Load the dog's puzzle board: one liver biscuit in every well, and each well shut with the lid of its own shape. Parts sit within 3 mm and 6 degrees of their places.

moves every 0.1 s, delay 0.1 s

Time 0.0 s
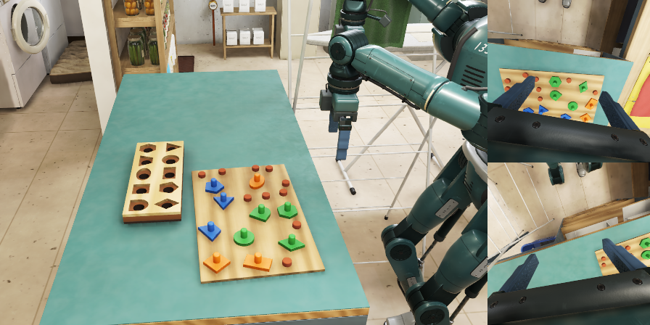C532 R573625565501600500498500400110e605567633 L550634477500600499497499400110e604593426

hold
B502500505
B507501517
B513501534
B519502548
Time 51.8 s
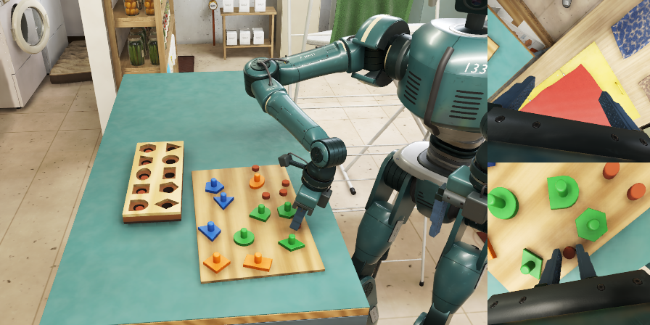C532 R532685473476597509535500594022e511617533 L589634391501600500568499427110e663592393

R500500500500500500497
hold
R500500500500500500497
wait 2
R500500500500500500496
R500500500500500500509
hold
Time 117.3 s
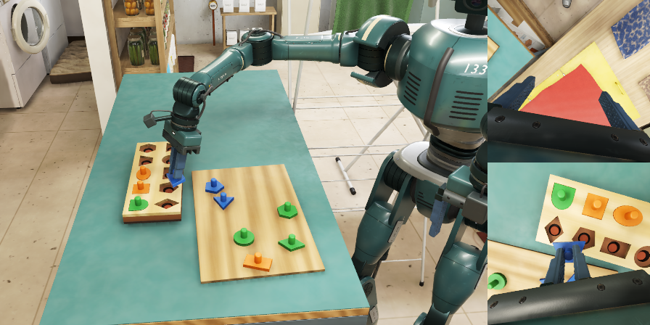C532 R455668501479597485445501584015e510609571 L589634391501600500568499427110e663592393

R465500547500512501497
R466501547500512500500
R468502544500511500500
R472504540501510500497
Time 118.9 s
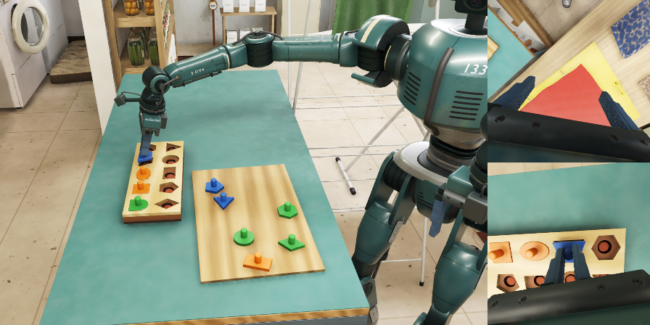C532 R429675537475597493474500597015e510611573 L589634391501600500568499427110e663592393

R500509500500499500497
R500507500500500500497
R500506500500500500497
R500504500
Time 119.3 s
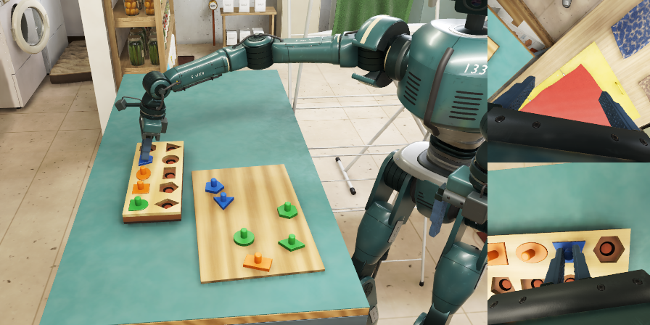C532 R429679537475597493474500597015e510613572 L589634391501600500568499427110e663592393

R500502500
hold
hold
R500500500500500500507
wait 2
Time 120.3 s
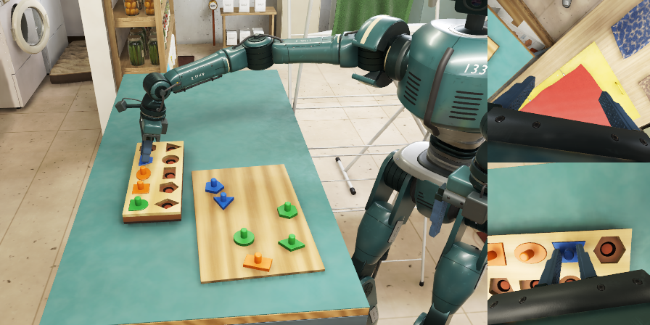C532 R429679537475597493474500596030e510613572 L589634391501600500568499427110e663592393

R522483489500499500500
R535489483
R543495478500499500500
R547499475
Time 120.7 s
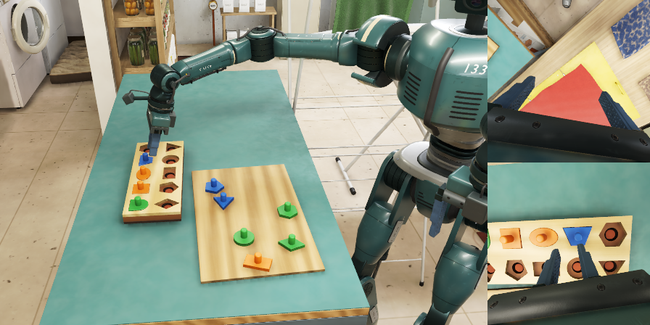C532 R438672532475597493473500596030e513609580 L589634391501600500568499427110e663592393

R549500474500499500500
R550500474e504495510
R551500474500499499500
R550500474500499499500
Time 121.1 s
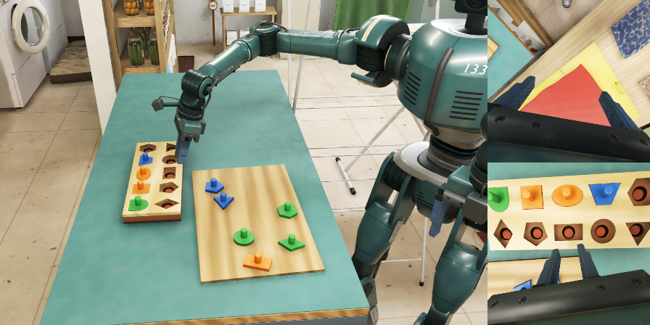C532 R460671521475596493472500596030e515608587 L589634391501600500568499427110e663592393

R549501474500499500500
R549501474500499500500
R550500474
R550500474500499499500
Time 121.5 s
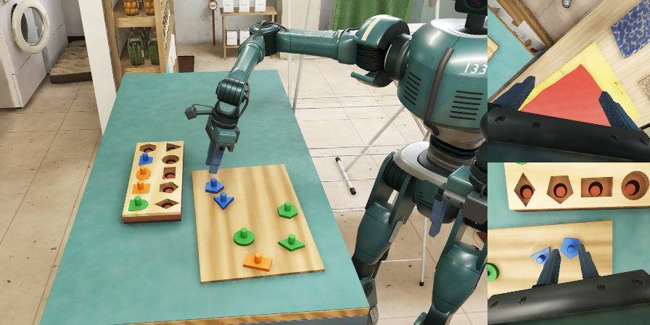C532 R482671510475596492470500595030e515608586 L589634391501600500568499427110e663592393

R550501474500498499500e492501479
R550500474e491500474
R549500474500499500500
R547501475
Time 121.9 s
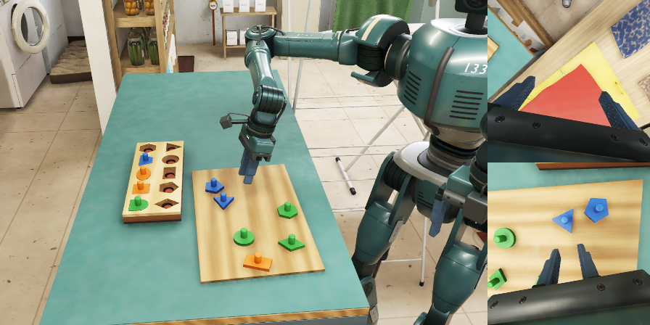C532 R505671498476597492468500595030e511609577 L589634391501600500568499427110e663592393

R544503477
R536506481499499500500
R527511486
R516513492
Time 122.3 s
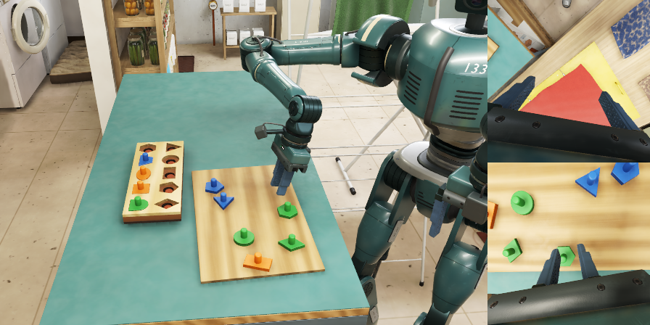C532 R523672488475596492467500594030e508612562 L589634391501600500568499427110e663592393

R507512497e500503492
R502508499
hold
R500501500
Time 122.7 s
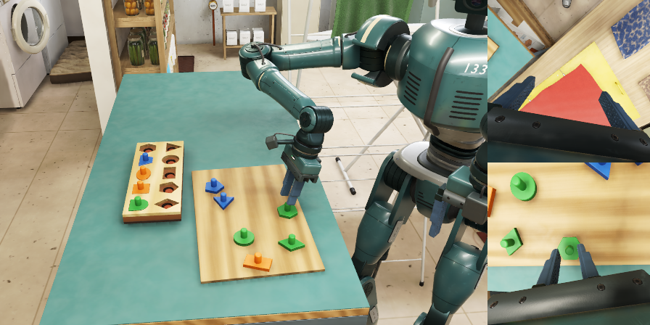C532 R528677486475597491467500594030e508614558 L589634391501600500568499427110e663592393

hold
hold
R499506500
R499512501
R500513501
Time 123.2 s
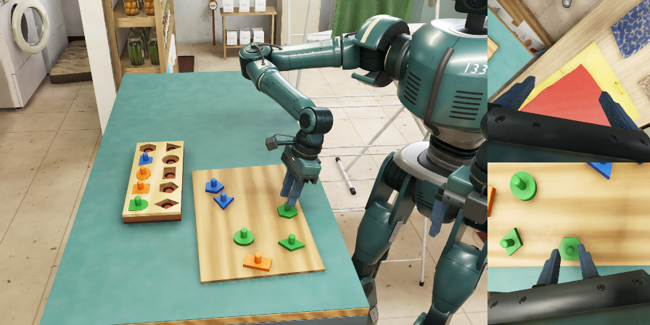C532 R528679486475597491467500594030e508615558 L589634391501600500568499427110e663592393

R500511500
R500508500
R500505500
hold
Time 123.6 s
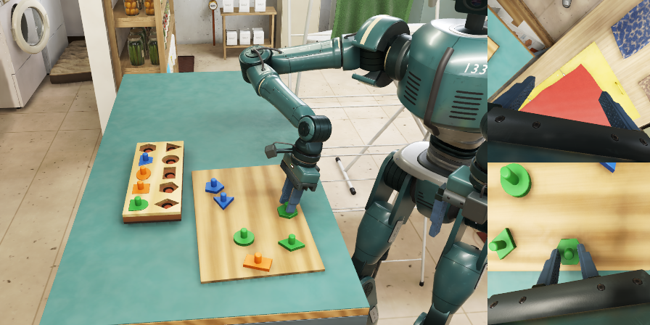C532 R528683486476597491467500594030e509617558 L589634391501600500568499427110e663592393

hold
R500500500500500500482
hold
hold
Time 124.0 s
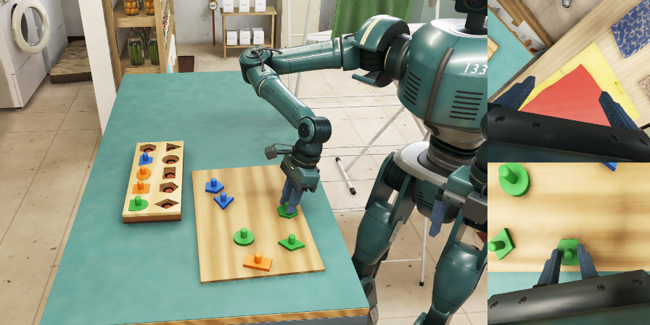C532 R528684486475597491467500594023e509617557 L589634391501600500568499427110e663592393

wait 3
R500500500500500500497
R500500500500500500497
R500500500500500500497
hold
R500500500500500500497
R500500500500500500497
R500500500500500500497
R500500500500500500497
R500500500500500500497
R500500500500500500497
R500498500500500500497
R500490500
R498479501
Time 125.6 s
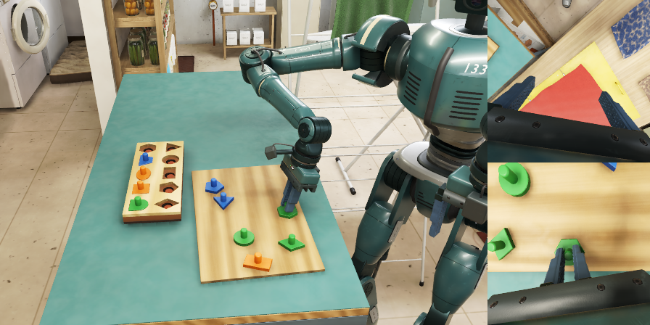C532 R528684486476597491467500594015e509617557 L589634391501600500568499427110e663592393

R491471506501500500497
R482467512501500500497
R470475520500500499497
R459485528500501499500
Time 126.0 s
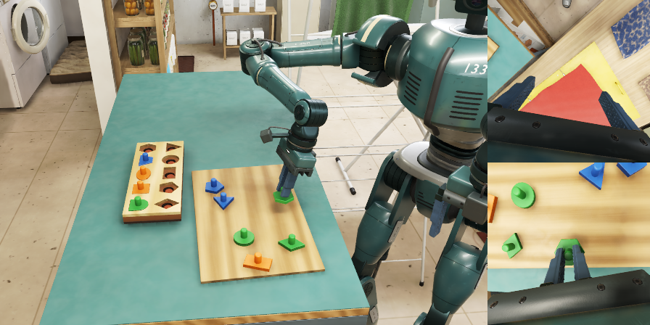C532 R524672489475597492467499594015e508612563 L589634391501600500568499427110e663592393

R453493532e510489545
R453498532
R452500532500501501500
R454500532
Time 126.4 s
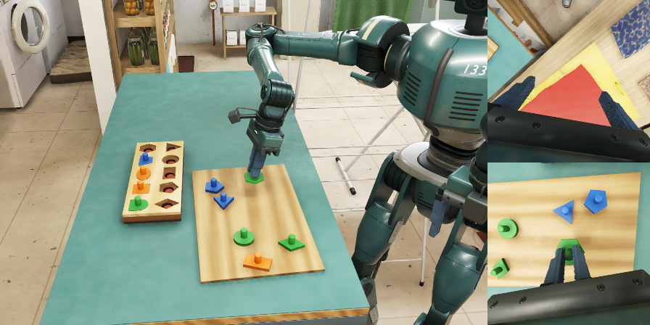C532 R504668502476597492468500595015e513608582 L589634391501600500568499427110e663593393

R454500532501501500497
R453500532501501500497
R452500532500501500497
R454500531500501500497
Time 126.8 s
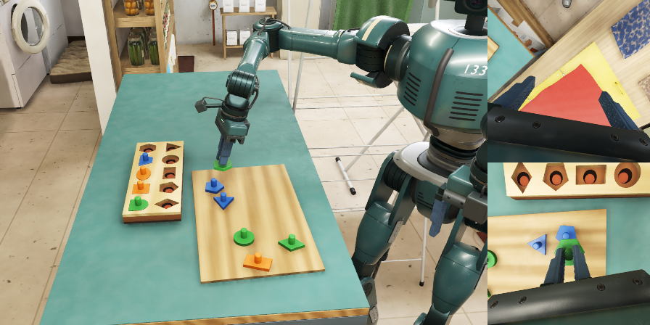C532 R483668516476597493469500595015e518607592 L589634391501600500568500427110e663593393

R453500532
R453500532500500501497e500496502
R454500532500501501497
R454500532
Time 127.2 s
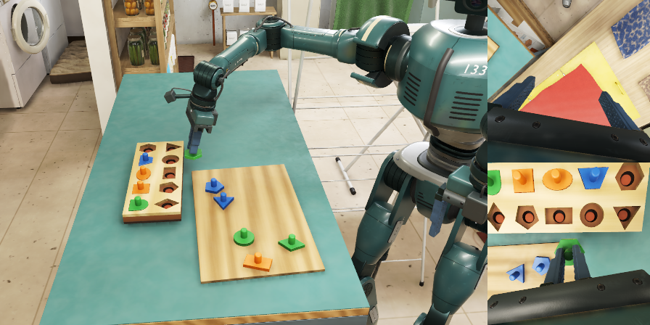C532 R462668530476597492470500595015e520607595 L589634391501600500568499427110e663592393

R454500531500501500497
R454500530500501500497
R457502529500501500497
R462505525500500500497
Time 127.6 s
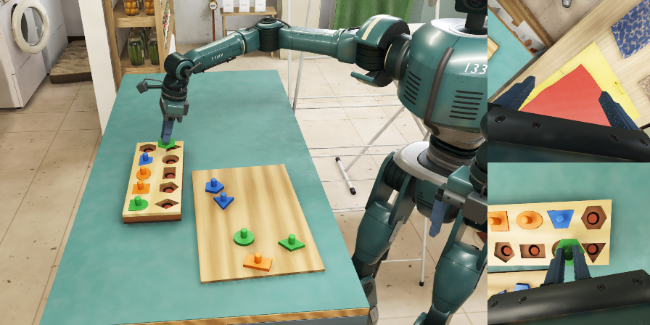C532 R442668545476597493472500596015e517607591 L589634391501600500568499427110e663592393

R471509519501500501497
R481513513501500501497
R490513506500500500497
R496510502
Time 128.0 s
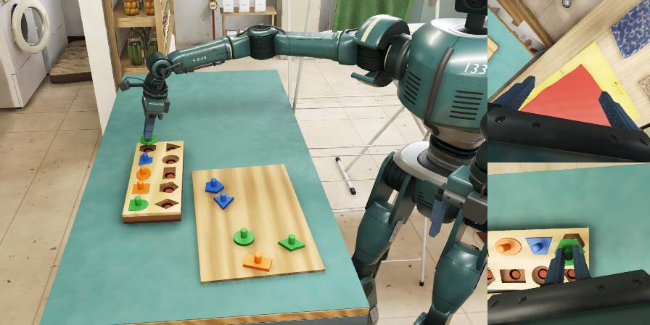C532 R429672554476597493472500596015e513610581 L589634391501600500568499427110e663592393

R499506500
R500502499500500501497
R500500499500500500497
R501500500500500500497
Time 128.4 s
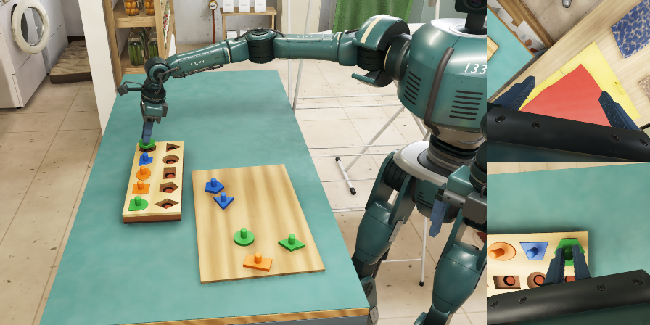C532 R427675554475597493472500596015e512611580 L589634391501600500568499427110e663592393

R500500499500500500497
hold
R500504500500500500497
R501509500
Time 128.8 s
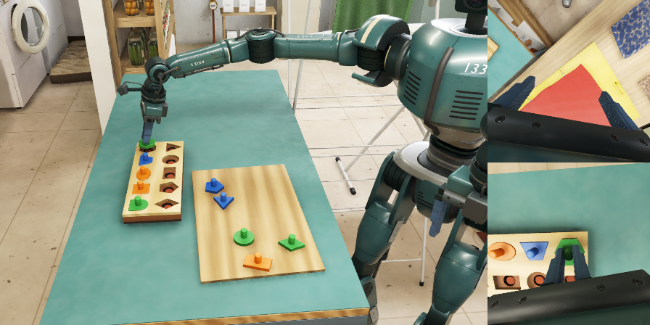C532 R427675554475597493472500596015e512611579 L589634391501600500568499427110e663592393

R501510499
R500508499500500500497
R500506500500501500497
R500505500
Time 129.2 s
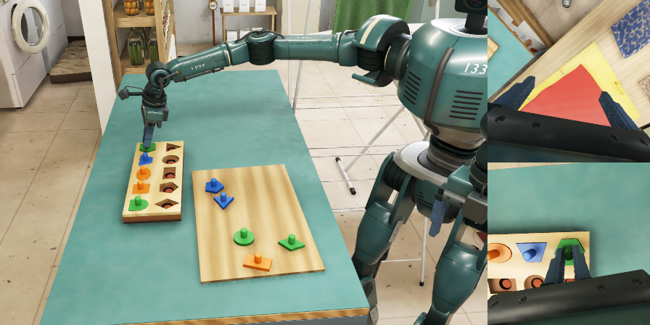C532 R428678554475597493472500596015e512612579 L589634391501600500568499427110e663592393

hold
hold
R500500500500500500510
R500500500500500500507
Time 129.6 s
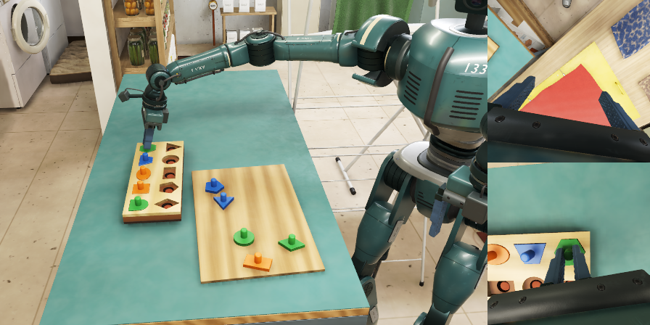C532 R428680554475597493473500596015e512613579 L589634391501600500568499427110e663592393

hold
hold
R500498500500500500508
R500490500
